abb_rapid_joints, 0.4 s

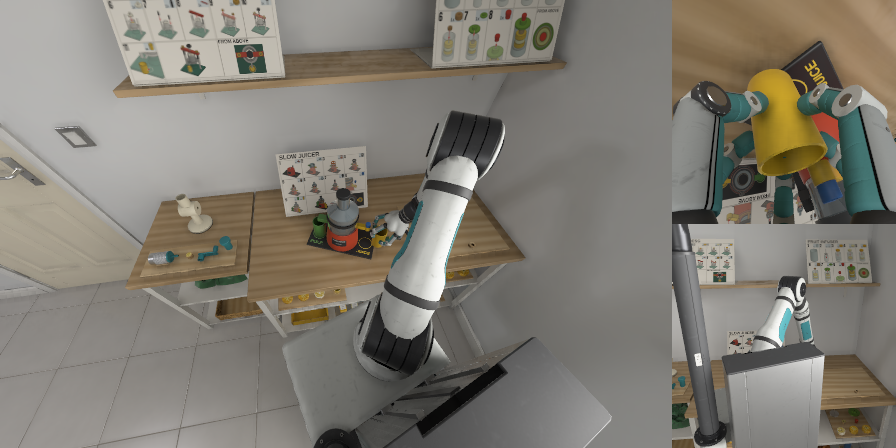R joints 50 40 114 44 41 -136, 437 -274 855, 30 36 -88, 60 65 47, 56, tips 0 -36 147, 31 -11 146, 22 29 146, -21 29 146, -31 -11 146. Torso joints 707. Base. Camera 10 150 1647, 56 -28 -78, -45 -89 0
MoveAbsJ [50.4,39.6,113.7,44.4,41.2,-136.0], vmax, fine, tool0;
g_MoveTo 55.8;
Set_thumb [0.0,-35.5,146.6];
Set_index [31.3,-10.7,146.3];
Set_middle [21.9,28.9,146.5];
Set_ring [-21.5,28.9,146.3];
Set_little [-31.4,-11.1,146.3];
Set_torso [707.1];
Set_base [0.0,0.0,0.0];

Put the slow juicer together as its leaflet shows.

MoveAbsJ [49.7,41.2,113.6,46.2,39.2,-137.7], vmax, fine, tool0;
g_MoveTo 40.9;
Set_thumb [0.0,-22.1,141.9];
Set_index [18.7,-6.7,141.5];
Set_middle [10.1,15.3,139.8];
Set_ring [-10.9,15.6,140.9];
Set_little [-18.3,-6.3,141.2];
Set_base [0.0,-0.1,0.0];
